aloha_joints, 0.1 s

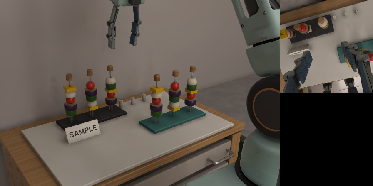R joints -2 25 -4 77 3 67 -6, 614 -6 302, 19 1 -98, 6 -100 0, 70. Torso joints 435. Base. Camera -242 476 517, 78 -50 -37, -54 -84 0
[-0.036, 0.434, -0.077, 1.352, 0.056, 1.168, -0.112, 0.51, 0.435, 0.000, 0.000, 0.000]

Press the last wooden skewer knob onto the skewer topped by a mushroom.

[-0.037, 0.413, -0.078, 1.376, 0.054, 1.174, -0.113, 0.51, 0.435, 0.000, 0.000, 0.000]
